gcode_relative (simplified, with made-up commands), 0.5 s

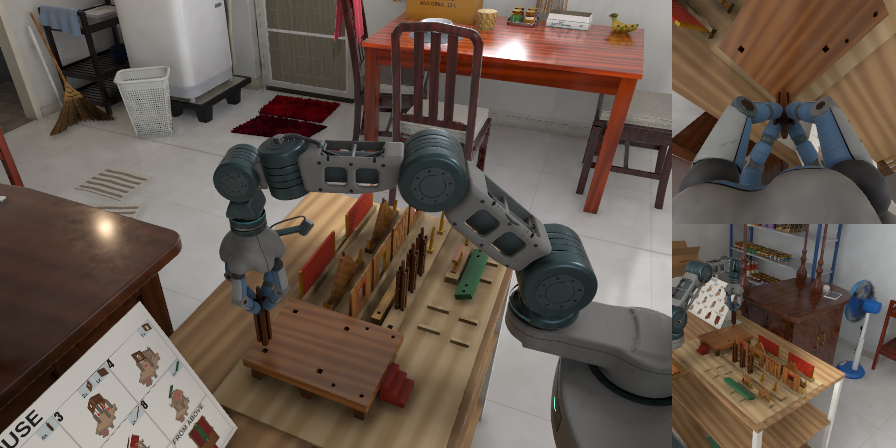R 700 125 204, -1 0 -100, 8 100 -1, 14, tips 0 -16 157, 16 0 157, 0 17 157, -17 0 157. Base. Camera 290 747 870, 31 -76 -57, -93 -37 -2

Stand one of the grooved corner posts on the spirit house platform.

G91 G1 X1.0 Y0.8 Z-7.3 A0.0 B0.0 C0.0 S0.0
